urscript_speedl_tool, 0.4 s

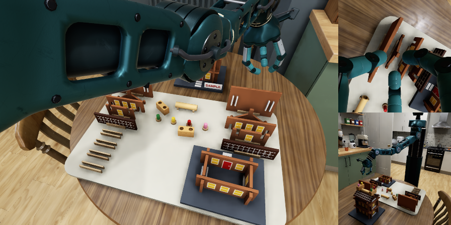R 269 360 505, 33 94 -10, -29 0 -96, 26, tips 0 -21 153, 18 10 152, -18 11 152. Base. Camera 588, -4 74 68, 100 5 0

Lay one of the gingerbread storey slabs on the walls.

speedl(in_tool([-0.031, 0.001, 0.085, 0.00, 0.00, 0.00]), a=5)
rq_move(210)
set_thumb([0.000, 0.000, 0.000])
set_index([0.000, 0.000, 0.000])
set_middle([0.000, 0.000, 0.000])
set_base([0.000, 0.000, 0.000])
